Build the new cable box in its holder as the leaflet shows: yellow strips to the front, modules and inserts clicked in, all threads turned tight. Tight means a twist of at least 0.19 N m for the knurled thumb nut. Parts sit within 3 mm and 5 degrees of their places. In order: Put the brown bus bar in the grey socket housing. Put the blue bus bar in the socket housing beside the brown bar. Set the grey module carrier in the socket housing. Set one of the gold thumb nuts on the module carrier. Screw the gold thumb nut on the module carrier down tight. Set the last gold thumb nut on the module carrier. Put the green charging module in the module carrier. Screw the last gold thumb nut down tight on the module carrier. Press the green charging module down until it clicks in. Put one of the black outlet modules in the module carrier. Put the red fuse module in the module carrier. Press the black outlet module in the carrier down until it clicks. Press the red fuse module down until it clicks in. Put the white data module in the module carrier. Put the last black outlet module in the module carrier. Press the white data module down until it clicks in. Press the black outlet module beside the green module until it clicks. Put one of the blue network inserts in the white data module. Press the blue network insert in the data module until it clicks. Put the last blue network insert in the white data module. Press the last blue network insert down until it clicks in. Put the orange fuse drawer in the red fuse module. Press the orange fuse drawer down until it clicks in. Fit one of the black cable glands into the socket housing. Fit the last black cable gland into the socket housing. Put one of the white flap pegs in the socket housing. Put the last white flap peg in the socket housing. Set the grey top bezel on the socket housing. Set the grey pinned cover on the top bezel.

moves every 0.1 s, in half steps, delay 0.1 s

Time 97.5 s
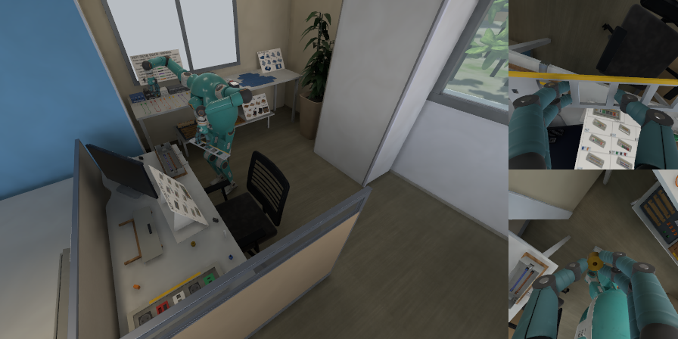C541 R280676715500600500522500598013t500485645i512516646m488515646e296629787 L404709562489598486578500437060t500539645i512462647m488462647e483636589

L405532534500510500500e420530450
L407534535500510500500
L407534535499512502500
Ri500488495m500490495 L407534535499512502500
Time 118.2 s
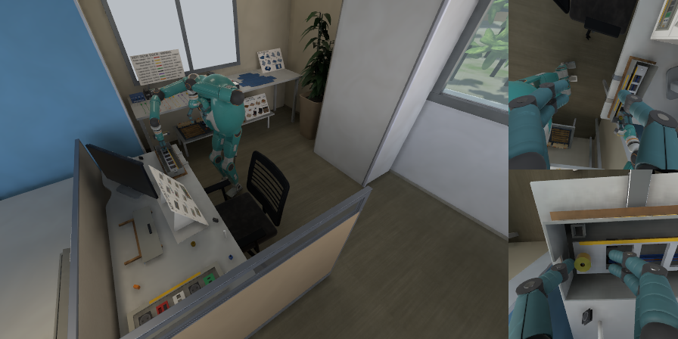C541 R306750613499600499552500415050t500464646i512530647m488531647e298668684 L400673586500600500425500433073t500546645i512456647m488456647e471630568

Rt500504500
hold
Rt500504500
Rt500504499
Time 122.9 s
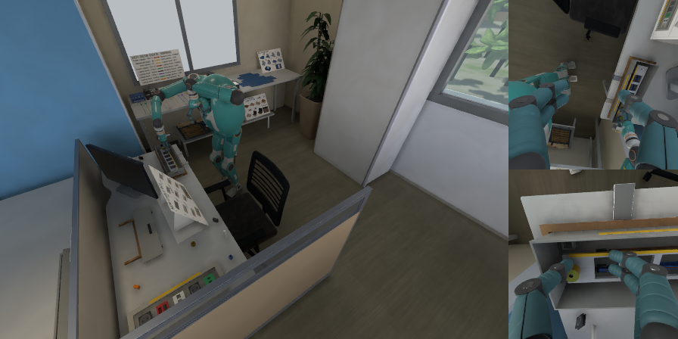C541 R313751610500600500552500414052t500462646i512530647m488531647e301668680 L400673586500600500425500433073t500546645i512456647m488456647e471630568

R481498470t500508499
R463498476t500507499
R461500491t500502500
R468502507
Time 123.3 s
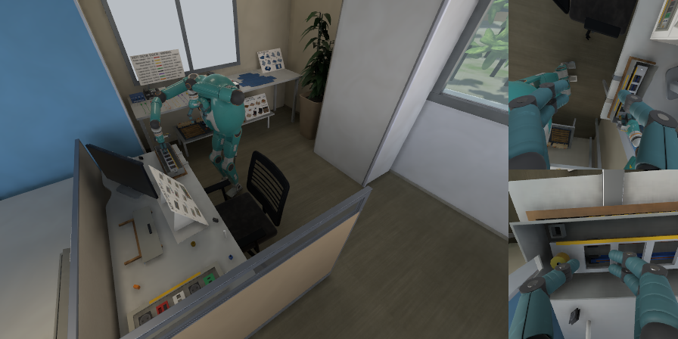C541 R309750605500600500552500414042t500472645i512530647m488531647e304669676 L400673586500600500425500433073t500546645i512456647m488456647e471629569

R474502517t500497501
R480502525t500494501
R491502532t500492501
R502502536t500491502
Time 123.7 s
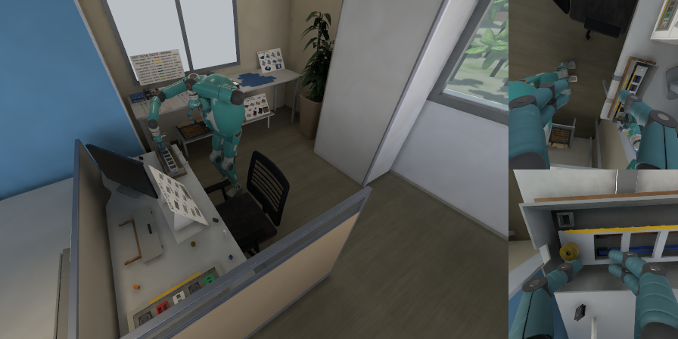C541 R304750608499600499552499415038t500475644i512530647m488531647e302669679 L400673586500600500425500433073t500546645i512456647m488456647e471629569

R515502534t500490502
R521502524t500492501
R510500506
Rt500499500
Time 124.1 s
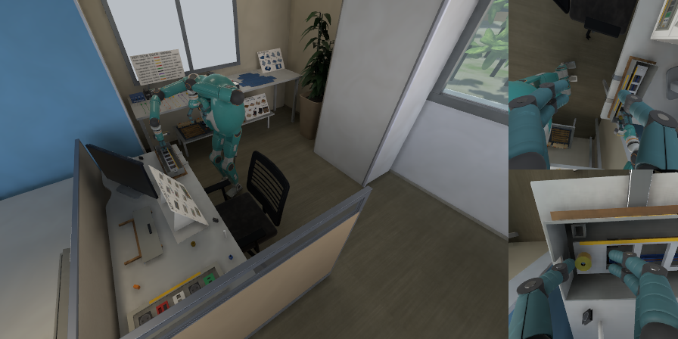C541 R306750613499600499552500415049t500464646i512530647m488531647e299668684 L400673586500600500425500433073t500546645i512456647m488456647e471630568

Rt500503500
Rt500504500
Rt500505499
Rt500505499
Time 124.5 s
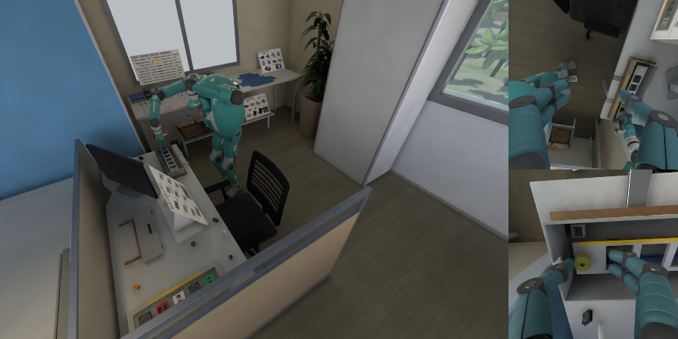C541 R306750613499600500552500415048t500465646i512530647m488531647e299668683 L400673586500600500425500433073t500546645i512456647m488456647e471630568

Rt500505499
hold
Rt500505499
R503498499
R513500501t500506499
R526500499
R532498493
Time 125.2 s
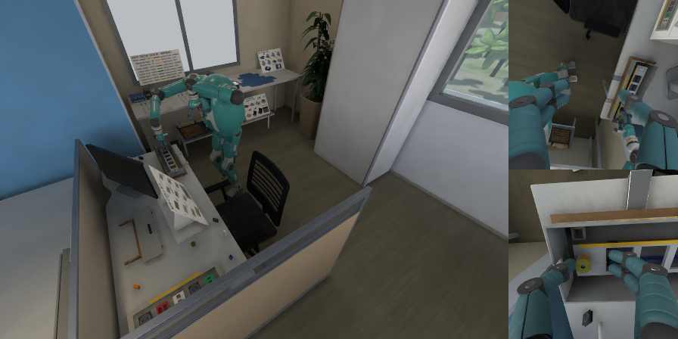C541 R307751614499600500552500415047t500466646i512530647m488531647e298668684 L400673586500600500425500433073t500546645i512456647m488456647e471629568

R529498482t500506499
R521498473
R509498466t500507499
R494500466
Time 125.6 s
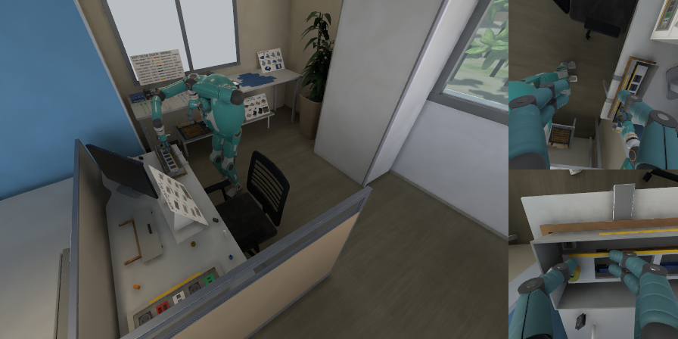C541 R312750610500600500552500415045t500469645i512530647m488531647e301669681 L400673586500600500425500433073t500546645i512456647m488456647e471630569

R482500471
R475500483t500500501
R475500492t500496501
R480500498t500494501
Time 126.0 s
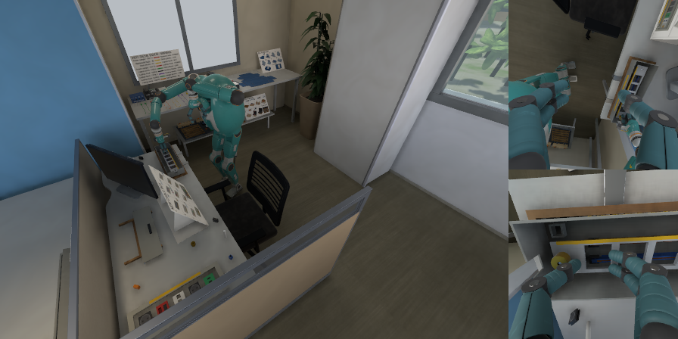C541 R309750605500600500552500415040t500474645i512530647m488531647e304670676 L400673586500600500425500433073t500546645i512456647m488456647e471630568

Rt500494501
Rt500494501
Rt500494501
R499500502t500502501i500496500m500496500
R497490501t500504500i500495500m500495500
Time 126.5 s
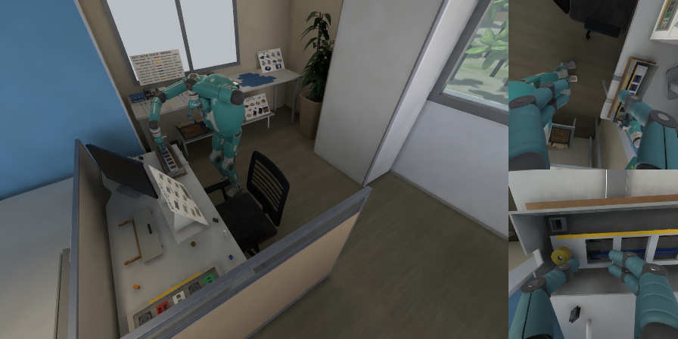C541 R307750604500600499552500415042t500471645i512530647m488531647e304670676 L400673586500600500425500433073t500546645i512456647m488456647e471630569

R497480498502492501500t500505500i500495500m500495500
R497480505500458500500t500504500i500495500m500495500
R495490516501420498500t500502500i500499500m500499500
R494496522501404498500t500507498i500495499m500495499
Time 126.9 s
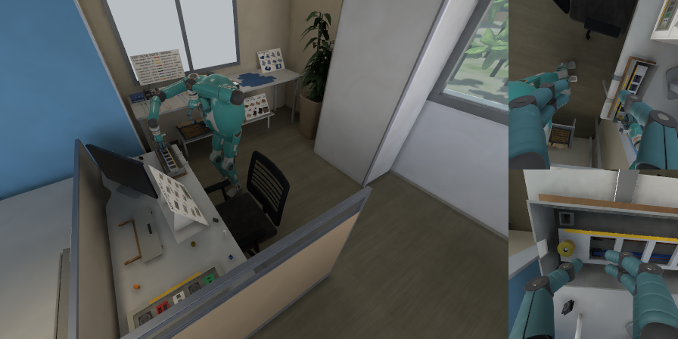C541 R306747605500600499570500429031t500476646i512524647m488525647e303668677 L400673586500600500425500433073t500546645i512456647m488456647e471630569

R493498524502402501500t500502500i500498500m500498500
R494500522502402501500t500506498i500495499m500495499
R494500522501400498500t500497501i500500501m500500501
R494500522501400498500
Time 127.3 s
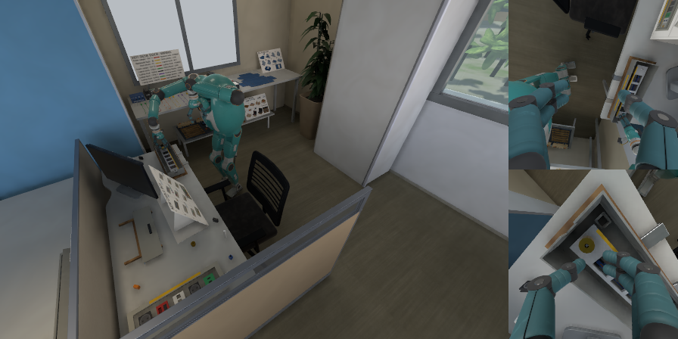C541 R305746610500600500600500496023t500481644i512521646m488521646e300667681 L400673586500600500425500433073t500546645i512456647m488456647e471630569

R492502521500402500500m500501500
R493508519502412501500
R495514516502428501500
R498518508500458500500
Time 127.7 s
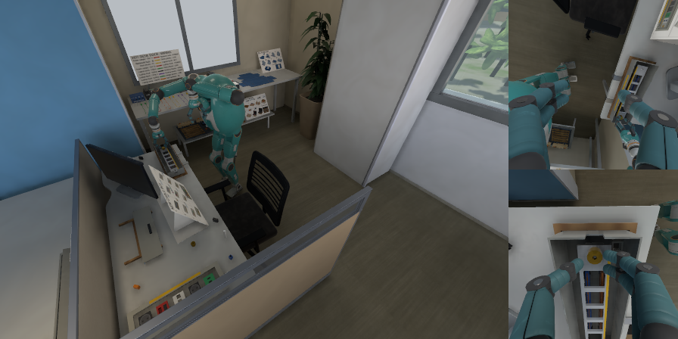C541 R304748615500600500579500561028t500477646i512522647m488522646e297666685 L400673586500600500425500433073t500546645i512456647m488456647e471630569

R499518502
R500512500
hold
hold
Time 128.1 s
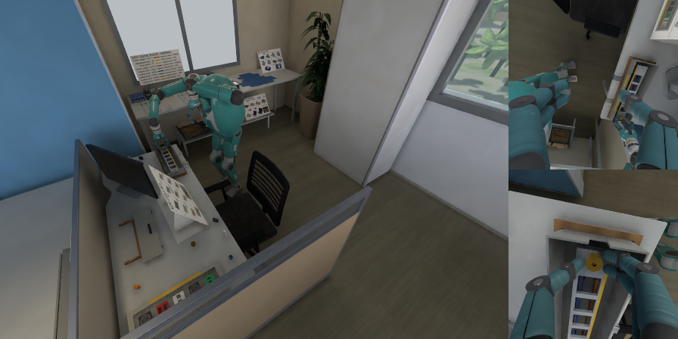C541 R303751615500600499572500570028t500477646i512522647m488522646e297668686 L400673586500600500425500433073t500546645i512456647m488456647e471630568

Rt500504500i500495500m500497501
Rt500505500i500494500m500496501
Rt500505500i500494499m500495500
Rt500505500i500494500m500494500
Rt500505500i500494500m500494500
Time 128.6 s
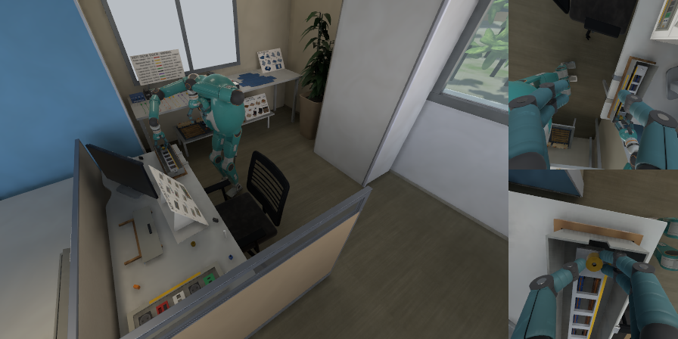C541 R303751615500600499572500570019t500482646i512517647m488518647e297668686 L400673586500600500425500433073t500546645i512456647m488456647e471630568

Rt500500499i500499500m500494500
Rt500507497i500495498m500495498
Rt500518492i500487494m500488494
R500500500t500526487i500481491m500482491
Rt500521491i500485494m500486494
Rt500520491i500485494
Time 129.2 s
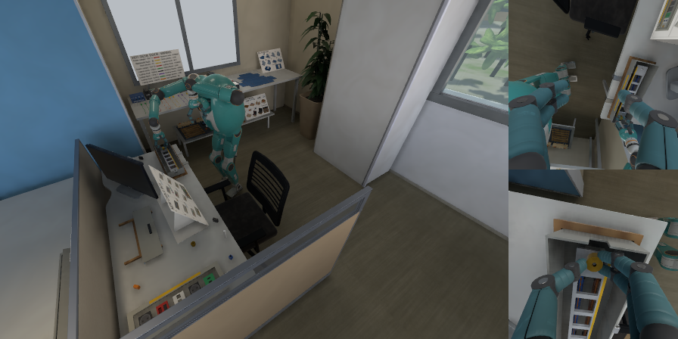C541 R303751615500600499572500570013t500484645i512514646m488514646e297668686 L400673586500600500425500433073t500546645i512456647m488456647e471630568

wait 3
R502498501500504500500
R502498501500532500500
R499498502500562500500e501494498
R499498502500576500500
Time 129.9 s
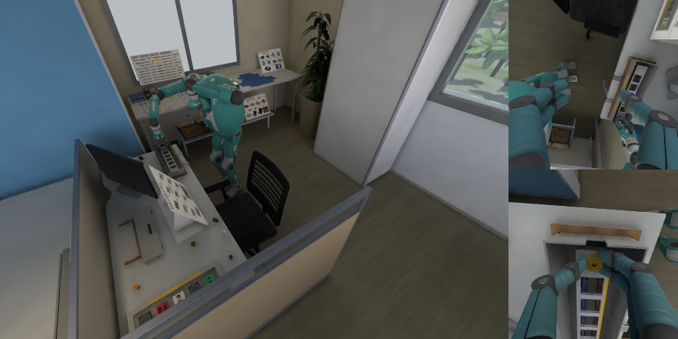C541 R303751616500600500583500557013t500484645i512514646m488514646e297668686 L400673586500600500425500433073t500546645i512456647m488456647e471630568

R499498502500580500500
R499498502500578500500
R501498503499578502500
R501498503497578501500
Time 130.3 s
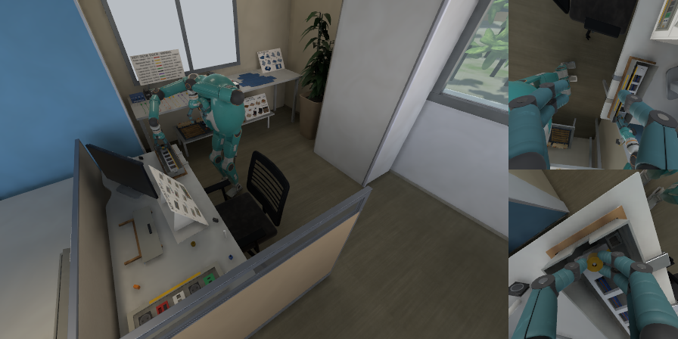C541 R303751616500600500600500500013t500484645i512514646m488514646e297668686 L400673586500600500425500433073t500546645i512456647m488456647e471629569

R501498503498574499500
R499498502500546500500
R499498502500516500500t500520490i500484493m500485493
R499500502t500523489i500481492m500483493
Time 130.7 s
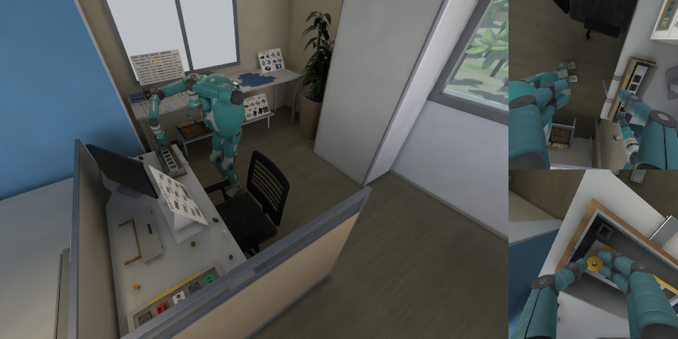C541 R303751616500600500591500459013t500484645i512514647m488514646e297668687 L400673586500600500425500433073t500546645i512456647m488456647e471629569

Rt500525486i500479490m500482491
Rt500527486i500478490m500481491
hold
Rt500520490i500483493m500486494
Rt500507497i500494498m500495498
Rt500499500i500501500m500501500
Rt500498500i500502500m500502500
Rt500497500i500504500m500503500
Rt500496500i500504500m500504500
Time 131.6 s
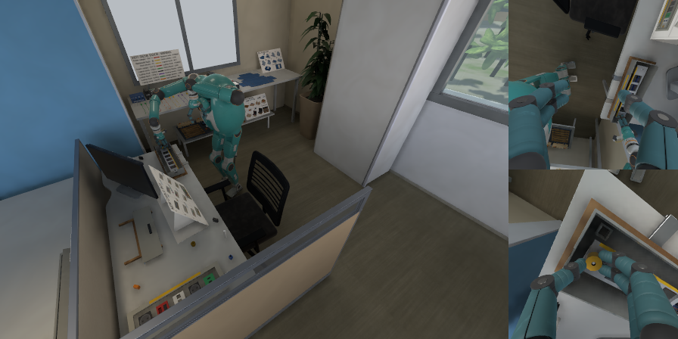C541 R304751616499600500591500459016t500482646i512516647m488515646e297668686 L400673586500600500425500433073t500546645i512456647m488456647e471629569

Rt500495499i500505499m500505500
Rt500494500i500504500
Rt500494500i500502500m500503500
hold
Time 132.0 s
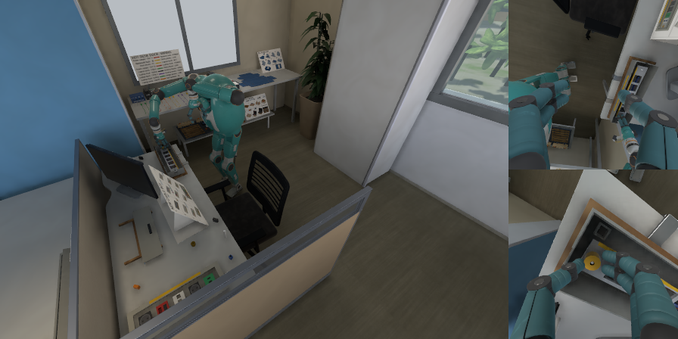C541 R304750616500600499591500458024t500479645i512521646m488520646e297668686 L400673586500600500425500433073t500546645i512456647m488456647e471629569

Rt500494500
Rt500494501
R495502504500492500500
R495502504502456501500
R493502503502416501500
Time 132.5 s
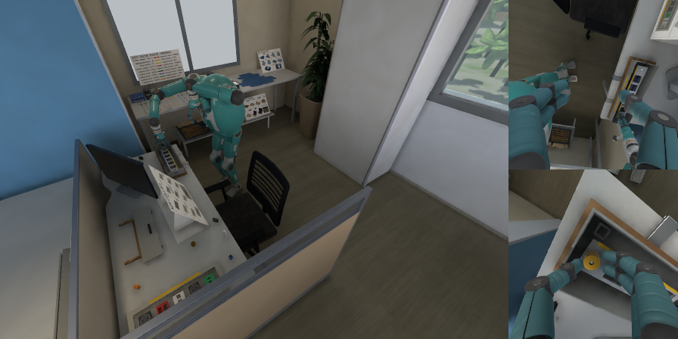C541 R304750616500600499594500465027t500477645i512521647m488521646e297668686 L400673586500600500425500433073t500546645i512456647m488456647e471629569

R496502500501398498500t500496501
R499500497501396498500t500502500
R502500497500396500500t500504500
R502500497500402500500
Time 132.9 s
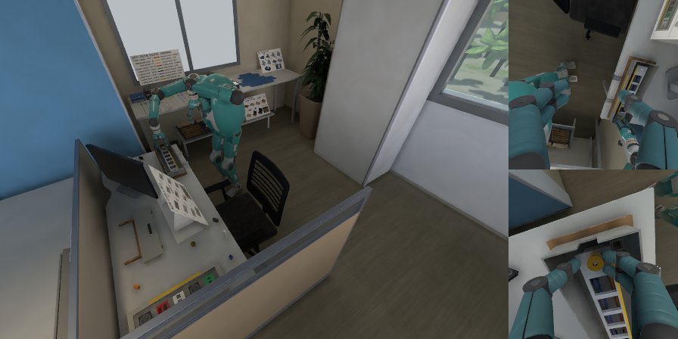C541 R303751616500600500592500539030t500474646i512521647m488521646e297668686 L400673586500600500425500433073t500546645i512456647m488456647e471629569

R501500498501440498500
R500500500500480500500t500501500
hold
R502500501500500500500
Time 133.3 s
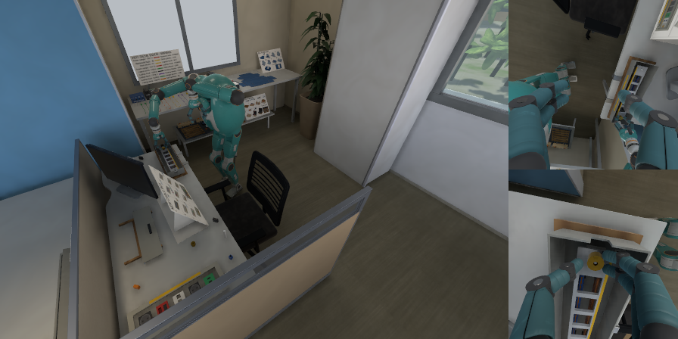C541 R303751615500600499571500570027t500477646i512521647m488521646e297668686 L400673586500600500425500433073t500546645i512456647m488456647e471629569

Rt500505500i500496500m500497500
Ri500495500m500496500
Rt500505500i500495500m500496500
Rt500505500i500499500m500496500
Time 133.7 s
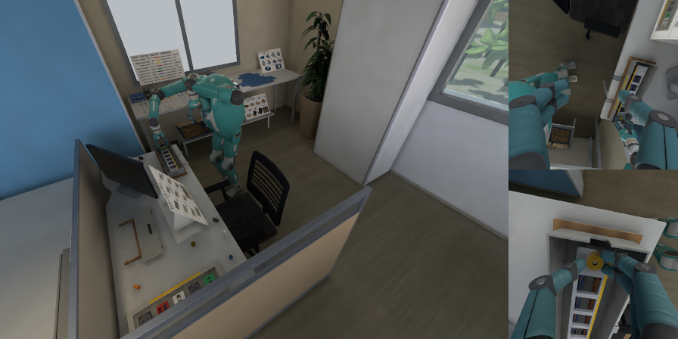C541 R304751616500600500571500570020t500481646i512519647m488518646e297668686 L400673586500600500425500433073t500546645i512456647m488456647e471629569

Rt500505500m500496501
Rt500500499m500496501
Rt500506497i500494498m500496498
Rt500517493i500486495m500488495
Rt500527487i500479492m500482491
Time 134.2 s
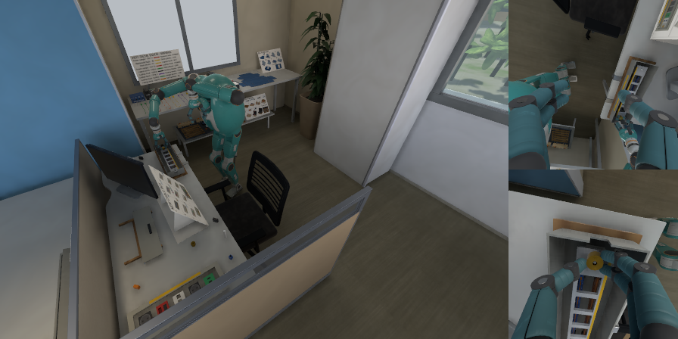C541 R304751616500600500571500570017t500483645i512518647m488516647e297668686 L400673586500600500425500433073t500546645i512456647m488456647e471629569

Rt500528485i500478491m500480491
Ri500477490m500480491
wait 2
Rm500482492
R499500502500506500500
R499500502500534500500
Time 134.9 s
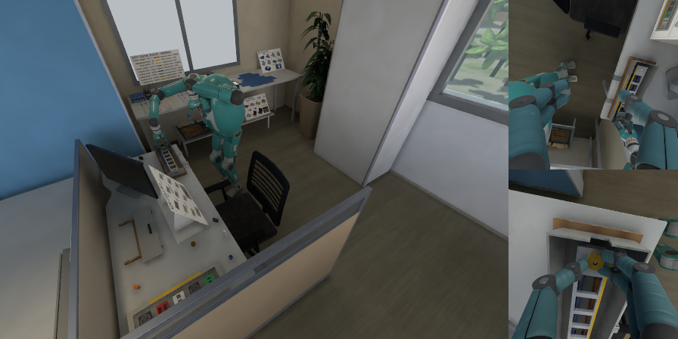C541 R304751615500600500572500570013t500485645i512517646m488513646e297668686 L400673586500600500425500433073t500546645i512456647m488456647e471629569

R498498503500562500500
R498498503500576500500e497494501
R500500504499580502500
R500498504499580502500
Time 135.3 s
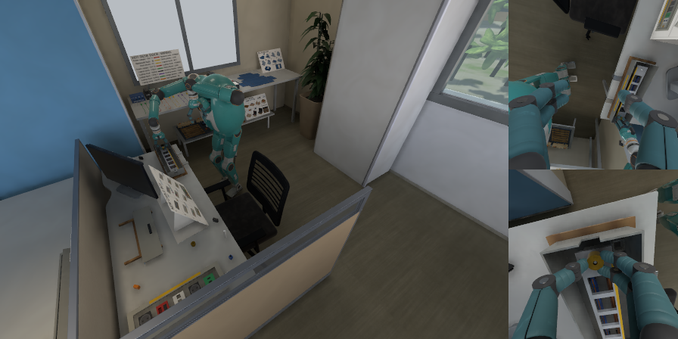C541 R303751615500600500595500530013t500486645i512517646m488513646e297668686 L400673586500600500425500433073t500546645i512456647m488456647e471629569

R501498505500580500500
R501500505500580500500
R502498504500574500500
R502498504500546500500
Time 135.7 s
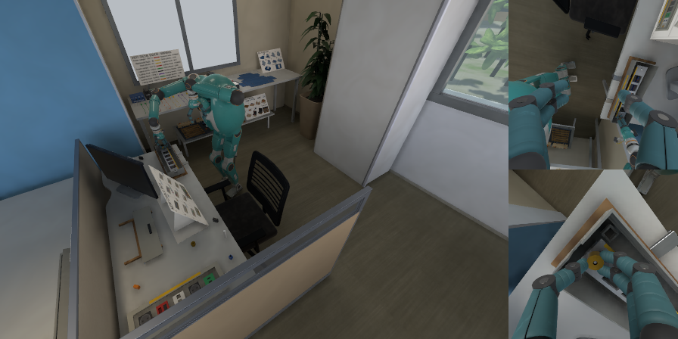C541 R303751616500600500596500472013t500485645i512517646m488513646e297668686 L400673586500600500425500433073t500546645i512456647m488456647e471629568

R503498502500518500500
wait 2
Rt500520490i500482493m500487494
Rt500507497i500494498m500495498
Rt500499500i500501500m500501500
Rt500498500i500502500m500502500
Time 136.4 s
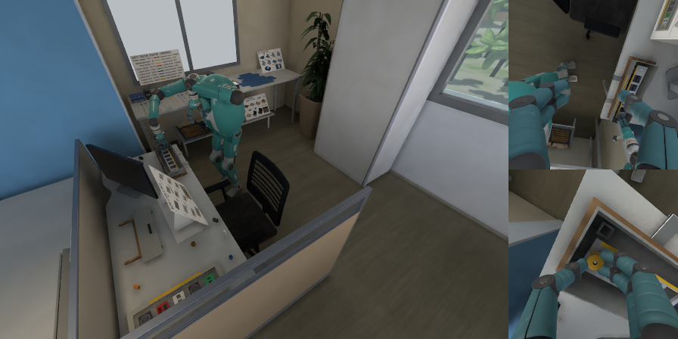C541 R303751616500600500591500459013t500485645i512517646m488513646e297668686 L400673586500600500425500433073t500546645i512456647m488456647e471630569

R502500504t500498500i500504500m500503500
Rt500497500i500504500m500504500
Rt500498499i500502500m500504500
Rt500498499
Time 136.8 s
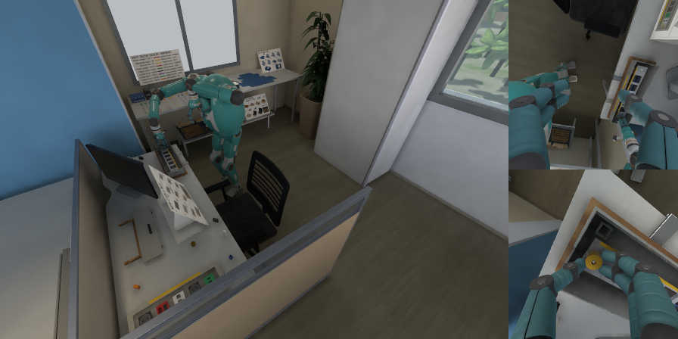C541 R303751616499600500591500459020t500481646i512521646m488516646e297668686 L400673586500600500425500433073t500546645i512456647m488456647e471629569

Rt500498499m500501500
hold
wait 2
R498500503500494500500t500498500
R498500503500458500500
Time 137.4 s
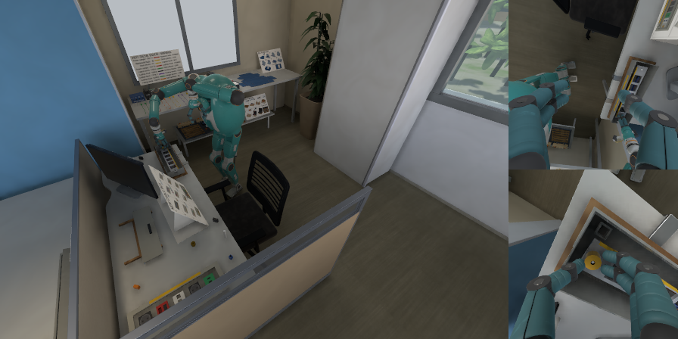C541 R304751616499600500592500460023t500480644i512521646m488518646e297668686 L400673586500600500425500433073t500546645i512456647m488456647e471630568

R496502502501420498500
R498502499501402498500t500499501m500501500
R502500497500406500500m500502500
R501498498500440500500
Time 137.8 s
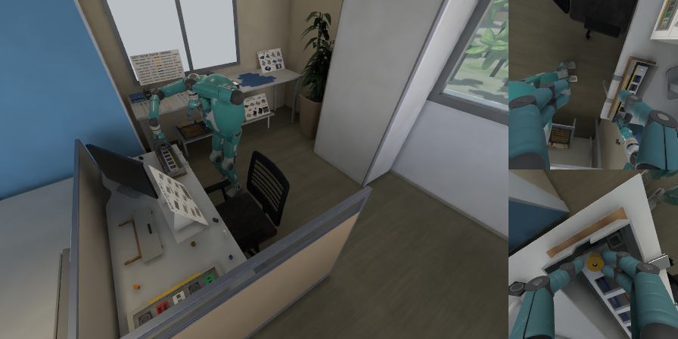C541 R303751616500600500598500518025t500478645i512521646m488519646e297668686 L400673586500600500425500433073t500546645i512456647m488456647e471630569

hold
R500500500500498500500m500501501
Rm500501501
Rt500504500i500496500m500497500
R500500500i500495500m500495500
Rt500505500m500495500
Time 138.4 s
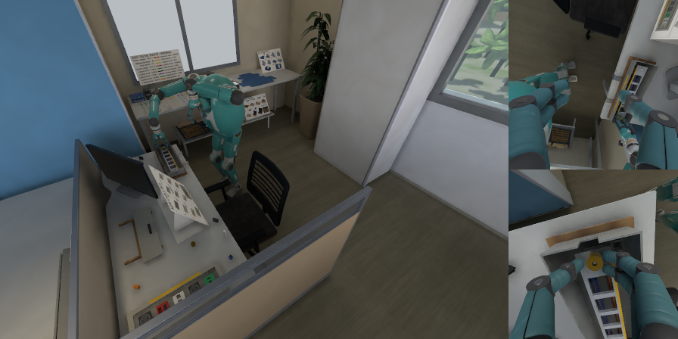C541 R303751616500600500594500535025t500479645i512521646m488520647e297668686 L400673586500600500425500433073t500546645i512456647m488456647e471630568

Rt500504500i500495500m500495500
Rt500499500i500499500m500498500
Rt500510496i500492497m500493497
Rt500520491i500484494m500485494
Rt500528485i500479490m500479490
Rt500526486i500479491m500480491
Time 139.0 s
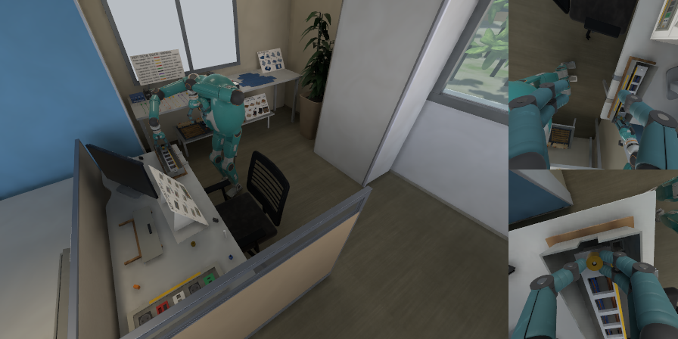C541 R303751616500600500594500535015t500483645i512516646m488515646e297668686 L400673586500600500425500433073t500546645i512456647m488456647e471630568

Rt500526486i500478490
hold
Rm500482492
R499498502500504500500
R499498502500528500500
R499498502500556500500
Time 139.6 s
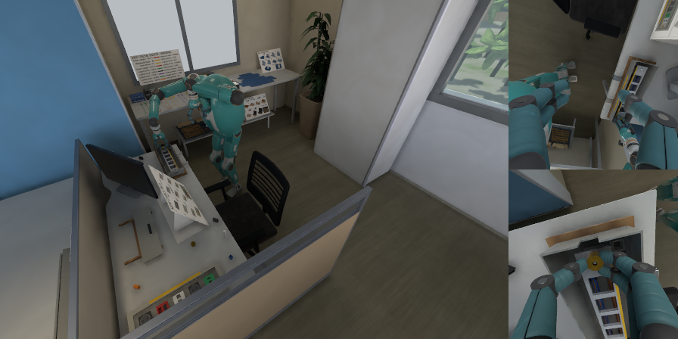C541 R303751616500600500594500534013t500484644i512516646m488513645e297668686 L400673586500600500425500433073t500546645i512456647m488456647e471629569

R501498503499568502500
R502498501497568501500e497494501
R500498500498568499500
R500498500500564500500t500525487i500481492m500480492
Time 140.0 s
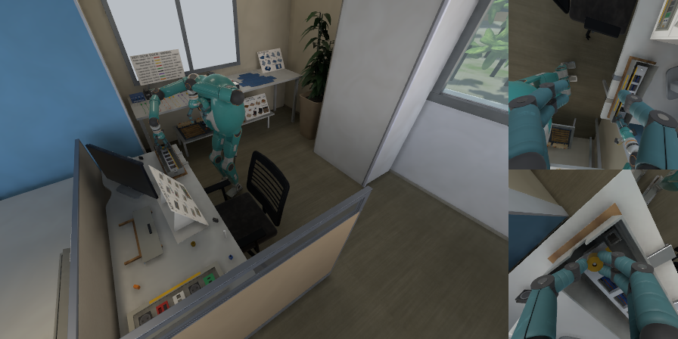C541 R303751616500600500599500488012t500485644i512514646m488514646e297668687 L400673586500600500425500433073t500546645i512456647m488456647e471630569

R501498498500540500500
R501498498500516500500
hold
hold
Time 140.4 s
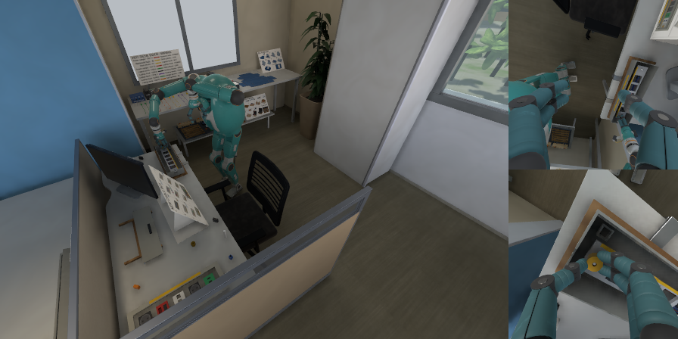C541 R303751616500600501592501460012t500485644i512513646m488514646e297668686 L400673586500600500425500433073t500546645i512456647m488456647e471630568

Rt500519491i500486494m500485494
Rt500507497i500495498m500495498
Rt500499500i500501500m500501500
Rt500498500i500502500m500502500
Rt500497500i500504500m500503500
Rt500497499i500504500m500504500
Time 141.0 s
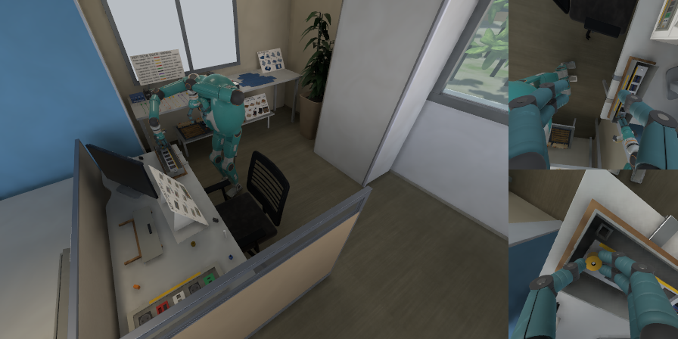C541 R304750616500600500591501459017t500482645i512516646m488516646e297668686 L400673586500600500425500433073t500546645i512456647m488456647e471630568

hold
R498502503
Rt500498500
hold
R498502503500494500500t500497501
R496502502500456500500
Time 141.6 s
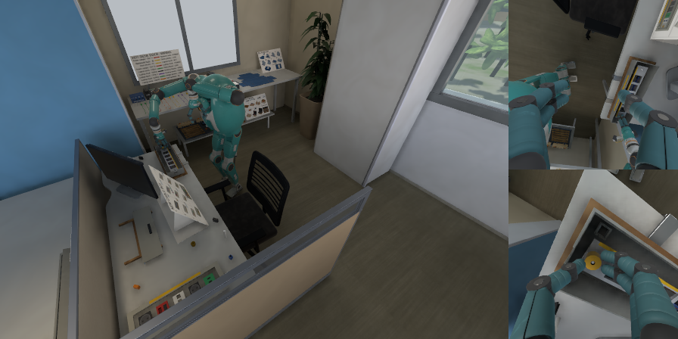C541 R304750616500600500591500459022t500480644i512519646m488519646e297668686 L400673586500600500425500433073t500546645i512456647m488456647e471630568

R496502502500418500500
R500502500501402498500
R501500498501404498500t500501500i500502500m500502500
R501500498500440500500t500500501
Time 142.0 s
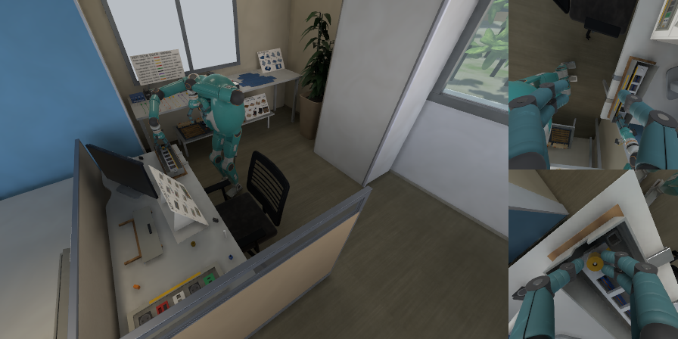C541 R303751616500600500600500509024t500478645i512519646m488519646e297668686 L400673586500600500425500433073t500546645i512456647m488456647e471630568

hold
Rt500499500
hold
Rt500505500i500496500m500496500
Rt500505500
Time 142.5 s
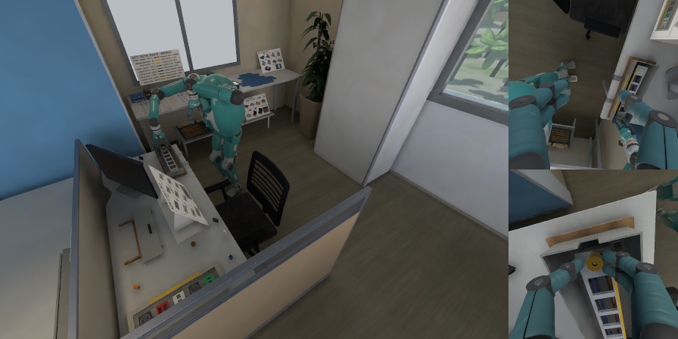C541 R303751616500600499594500535026t500478645i512521646m488521646e297668686 L400673586500600500425500433073t500546645i512456647m488456647e471630568

Rt500505500i500496500m500496500
Rt500505500i500499500m500496500
Rt500501500i500501500m500496500
Rt500499500m500495500
Rt500506498i500495499m500497499
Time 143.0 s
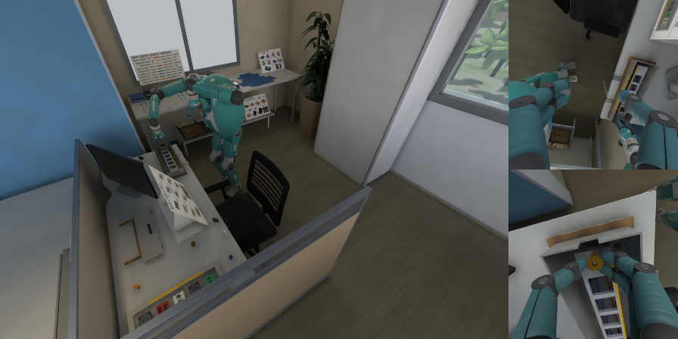C541 R303751616500600499594500535018t500483646i512519647m488516647e297668686 L400673586500600500425500433073t500546645i512456647m488456647e471630568

Rt500517493i500487496m500490496
Rt500518492i500486495m500489495
Rt500519491i500487495m500487494
Rt500519491i500486495m500486494
Rt500520491m500485494
R500498500500504500500t500520490i500485494
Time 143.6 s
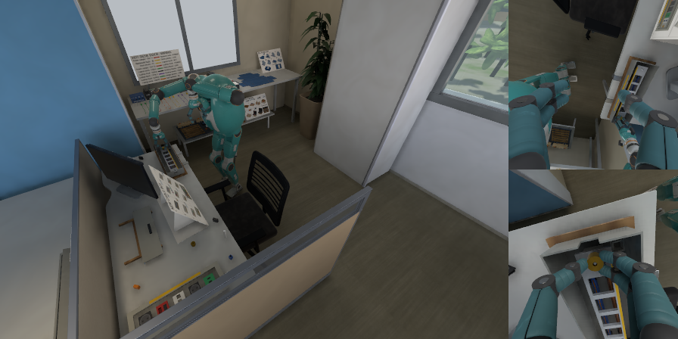C541 R303751616500600499594500535013t500485645i512516646m488514646e297668686 L400673586500600500425500433073t500546645i512456647m488456647e471630568

R500498500500528500500t500521490
R502498501500554500500t500522489i500483493m500483493
R502498501500566500500t500525487i500482492m500481491
R501500503500570500500t500526485i500480491m500479490
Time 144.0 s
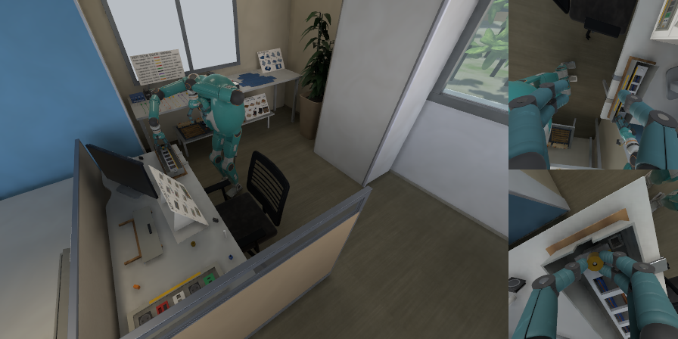C541 R303751616500600500600500509014t500485645i512516646m488515646e297668686 L400673586500600500425500433073t500546645i512456647m488456647e471630568

R501500503500572500500m500480491
R503500507500566500500t500526486i500478491m500487494
R503498507500542500500m500488495
R504500505500516500500
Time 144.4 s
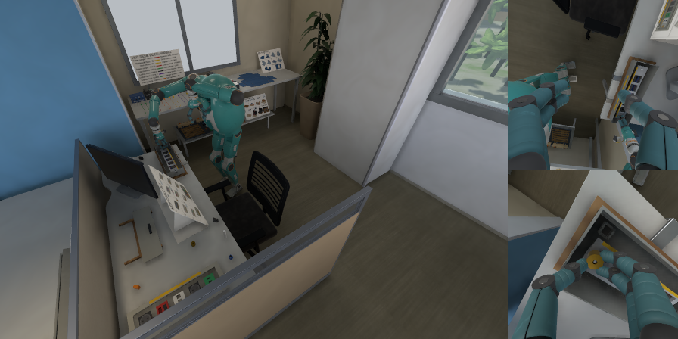C541 R303751616500600499592500462012t500485645i512517646m488511645e297668686 L400673586500600500425500433073t500546645i512456647m488456647e471630568

Ri500479491m500485494
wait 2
Rt500514494i500489496m500492497
Rt500499500i500499500m500499500
Rt500499500i500501500m500501500
R502500504t500498500i500503500m500503500
